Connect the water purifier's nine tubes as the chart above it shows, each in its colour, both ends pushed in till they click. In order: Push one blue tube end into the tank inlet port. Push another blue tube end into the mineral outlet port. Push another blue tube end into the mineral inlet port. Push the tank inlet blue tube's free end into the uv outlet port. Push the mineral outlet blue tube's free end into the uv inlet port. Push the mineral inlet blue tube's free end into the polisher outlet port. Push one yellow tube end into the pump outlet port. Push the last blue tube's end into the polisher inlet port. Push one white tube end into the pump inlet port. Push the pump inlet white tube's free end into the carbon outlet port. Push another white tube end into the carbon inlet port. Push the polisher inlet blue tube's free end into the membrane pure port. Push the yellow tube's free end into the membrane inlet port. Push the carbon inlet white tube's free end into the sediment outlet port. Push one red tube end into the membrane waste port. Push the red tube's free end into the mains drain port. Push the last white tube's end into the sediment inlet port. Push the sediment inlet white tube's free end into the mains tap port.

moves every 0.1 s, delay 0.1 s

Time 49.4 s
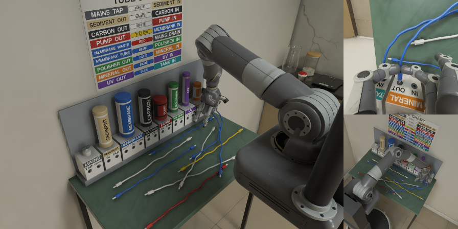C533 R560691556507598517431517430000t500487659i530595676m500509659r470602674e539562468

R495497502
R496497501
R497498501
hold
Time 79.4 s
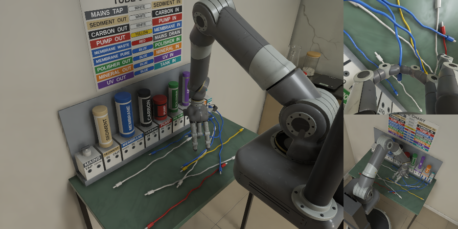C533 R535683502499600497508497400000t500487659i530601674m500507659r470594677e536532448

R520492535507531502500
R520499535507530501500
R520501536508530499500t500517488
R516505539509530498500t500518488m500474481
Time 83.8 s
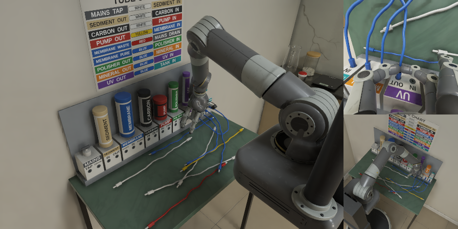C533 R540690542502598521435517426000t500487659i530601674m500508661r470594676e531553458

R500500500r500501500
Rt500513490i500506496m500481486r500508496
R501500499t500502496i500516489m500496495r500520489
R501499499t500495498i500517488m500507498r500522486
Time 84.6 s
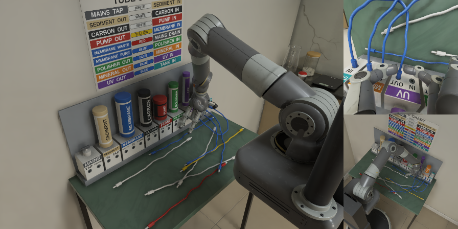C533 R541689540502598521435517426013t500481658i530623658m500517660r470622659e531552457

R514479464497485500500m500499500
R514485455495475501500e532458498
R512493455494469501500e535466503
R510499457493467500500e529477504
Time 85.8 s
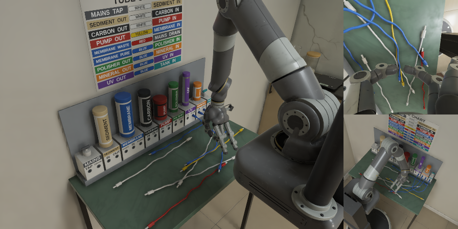C533 R553683486499600494555495416013t500481658i530624658m500517660r470624657e551523452

R507505459497468494500
R506504460498469494500e474500478
R506504467499474495500e472502477
R504503475499480496500e480502482
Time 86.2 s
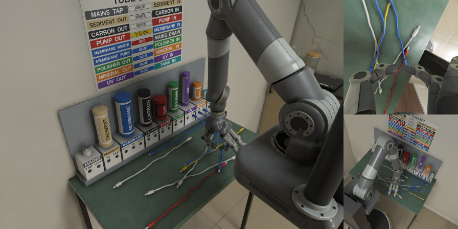C533 R556685469511599493587487452013t500481658i530624658m500517660r470624657e544522445

R503502484499487497500e487502488
R503501491500492498500e491501492
Re494501496
R500500499
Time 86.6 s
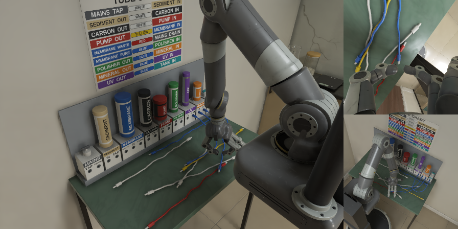C533 R558685463516599495594483469013t500481658i530624658m500517660r470624657e538523440

hold
R500500500
hold
hold
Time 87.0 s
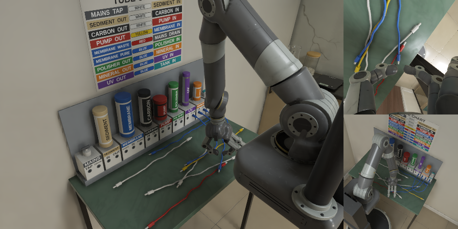C533 R558686463516599495593483468013t500481658i530624658m500517660r470624657e537523439

R502508503500500501500
R505517506501499503500
R507523509502499505500
R507525510502500506500
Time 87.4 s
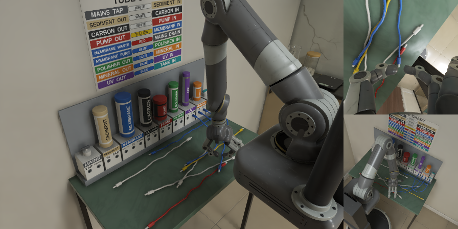C533 R559692465512599496594487469013t500481658i530624658m500517660r470624657e543527449

R506527508502500506500
R505527507501499505500
R503522504501499503500
R501515501501500502500
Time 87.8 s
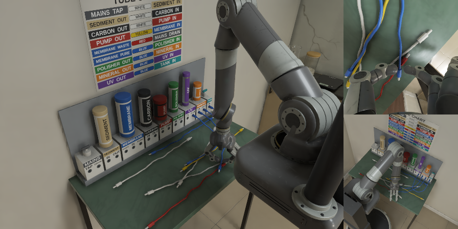C533 R562703468506600498595493470013t500481658i530624658m500517660r470624657e554534463

R500509500
R500505500t500502500m500498500
R500502498t500502499i500500499m500497499r500499501
R499501496t500504498i500497502m500494498r500494505
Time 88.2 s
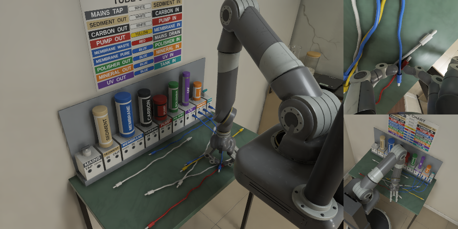C533 R562706468505600499595495469011t500481658i530624658m500515658r470624657e558538468

R498501495t500508495i500495504m500487494r500493506
R498501496t500513493i500495504m500481489r500492506
R499500497t500514493i500495504m500481489r500492506
Rt500514493i500496503m500482489r500492506
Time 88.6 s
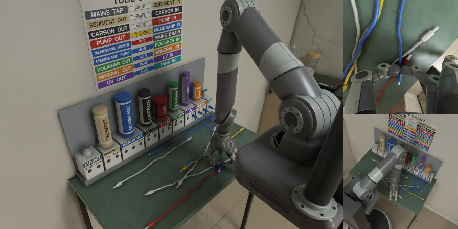C533 R561706466505600498595495469000t500486656i530614666m500508656r470617663e558538468

R500499499t500514492i500497502m500481488r500492505
R500499499t500515492i500497502m500480488r500492505
R500496500t500515491m500479487r500492505
R500491500i500497502r500492505
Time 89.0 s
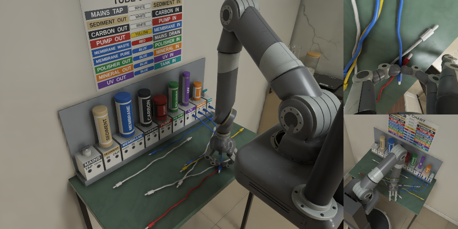C533 R561705466505600498595495469000t500487657i530609669m500509658r470606670e558537467

R500481500t500516490m500478486r500492505
R500471500r500492504
R500471500i500498501m500477485
R500476500t500516489
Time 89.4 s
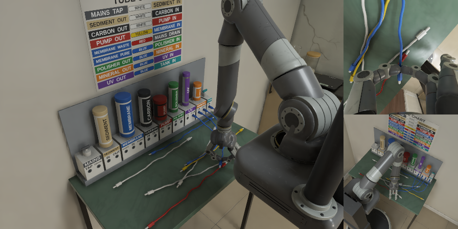C533 R561696466505600499595495469000t500487658i530607671m500509659r470598675e557530462

R500486500t500517489r500498501
Ri500497501m500476484
Ri500497502
Ri500496502
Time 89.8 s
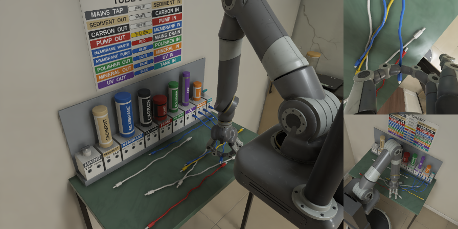C533 R561691466505600499595495469000t500488659i530604672m500509659r470595676e556524456

Rt500517488i500496502
R500497502500503500500i500498501
R498489509500510500500i500498501m500475483e488493485
R495482517500519500500i500498501
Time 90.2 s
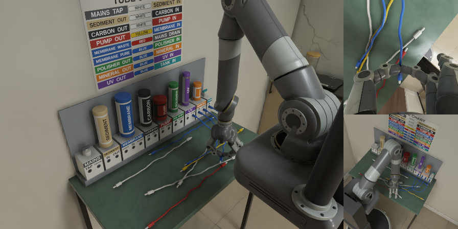C533 R561690466505600498594495466000t500488659i530600674m500509660r470595676e556524455

R492480523500527501500t500518488
R490482529501532502500
R491487532501533503500t500518487i500499500
R491493533502533503500t500518487i500499500
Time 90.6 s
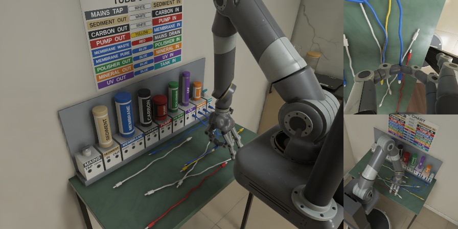C533 R557681479501600498566498425000t500488660i530598675m500508660r470595676e547520445

R490498533503533503500i500498500
R490500534504533503500i500497501m500475482
R490501534504533502500
R490500534504533502500
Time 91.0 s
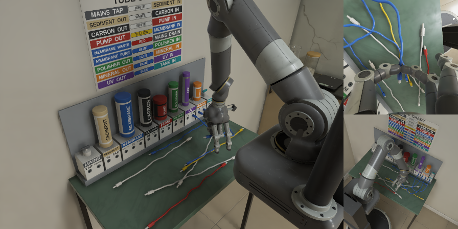C533 R552681494497600503521504402000t500488660i530595676m500508660r470595676e542525447

R490501534505533502500
R490501534505533501500
R489501534505533500500
R488503535506532500500
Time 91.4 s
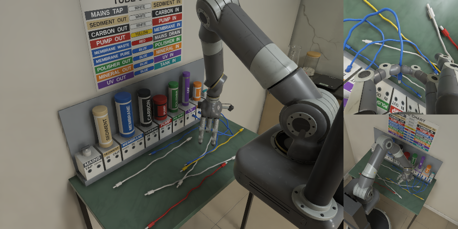C533 R548681510499599511470510405000t500488660i530595676m500508660r470595676e534533446

R485507538506531499500e466537493
R482511539504529499500e460549490
R480513534503520499500e471546495
R483514526503511499500e486533502
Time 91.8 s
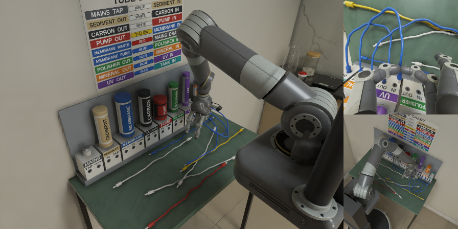C533 R541685524505599515437515424000t500488660i530595676m500508660r470595676e522546444

R489511517502506500500
R494507510
R497504504
hold
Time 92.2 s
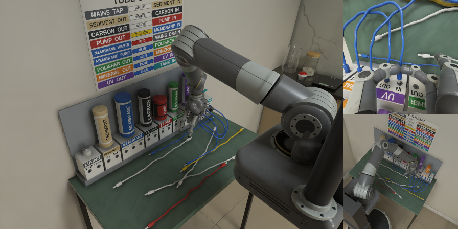C533 R537689531507598517431517430000t500488660i530595676m500508660r470595676e518557445

hold
R500499500
hold
hold
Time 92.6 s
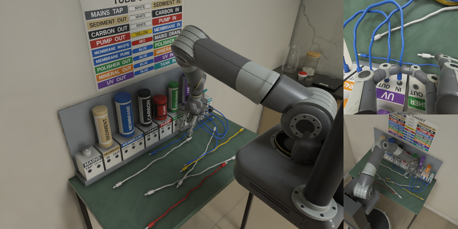C533 R537689531507598517431517429000t500488660i530595676m500508660r470595676e518557445

hold
R498502501
R496503503
R496503503
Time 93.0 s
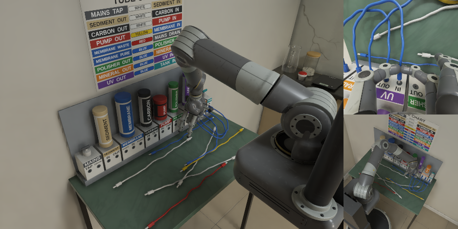C533 R536690532507598517431517429000t500488660i530595676m500508660r470595676e518558445

R498503503
R499502503
R498501502
R497500503
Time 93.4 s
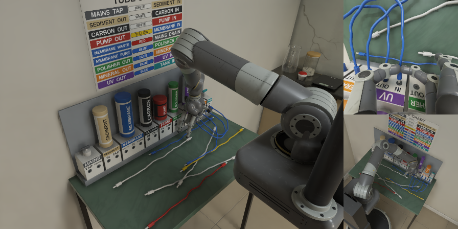C533 R535691533507598517431517429000t500488660i530595676m500508660r470595676e518560446

R496499503
R496498503
R496498502
hold
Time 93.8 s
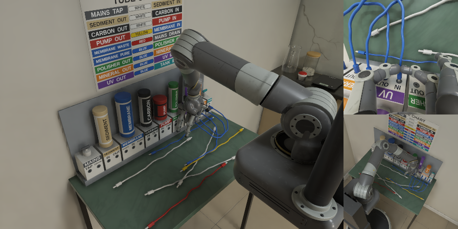C533 R533691534507598517431517429000t500488660i530595676m500508660r470595676e518560446

R498499501
hold
hold
R497499503501498501500
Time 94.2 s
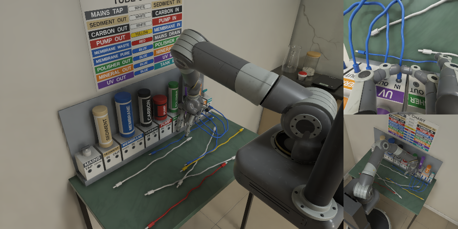C533 R533690534507598517431517429000t500488660i530595676m500508660r470595676e518560446

R495498505502497502500
R493498507503496502500
R492498507503496503500
R490498507
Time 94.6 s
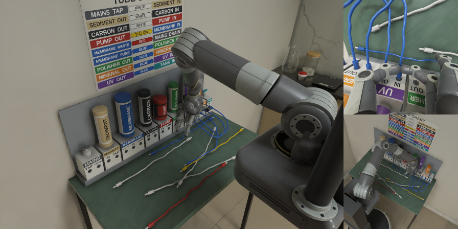C533 R532690535503598520434517427000t500488660i530595676m500508660r470595676e519559447

R490498508501499501500t500516489i500501500m500478486r500501499
R490498507t500514490i500503499m500482488r500503498
R493499505t500512492i500505497m500485491r500506497
R496499503t500509494i500507496m500488494r500508496
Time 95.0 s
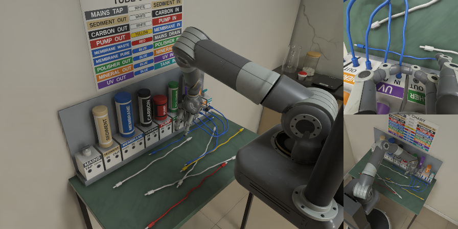C533 R531690536503598520435517426000t500488660i530597676m500508660r470596675e519559447

R499500500t500507495i500509495m500492496r500509495
R501501499t500506496i500511494m500494497r500510494
R502500498i500510494m500493497r500510494
Rt500507495m500492496
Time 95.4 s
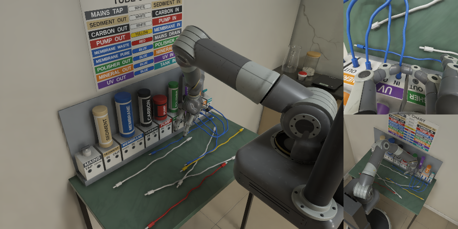C533 R532690535502598521435517426000t500488660i530609669m500508660r470609669e519558447

hold
Rt500508495i500501500m500491495r500500501
Ri500496503m500490495r500496503
Ri500494504r500494504
